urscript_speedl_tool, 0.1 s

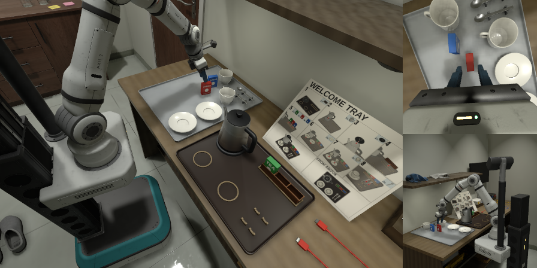R 45 575 864, 32 94 12, 37 0 -93, 37. Base. Camera 682, 4 76 65, 100 -6 0

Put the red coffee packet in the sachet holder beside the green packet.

speedl(in_tool([-0.002, 0.001, 0.079, 0.03, 0.00, -0.09]), a=5)
rq_move(168)
set_base([0.000, 0.000, 0.00])
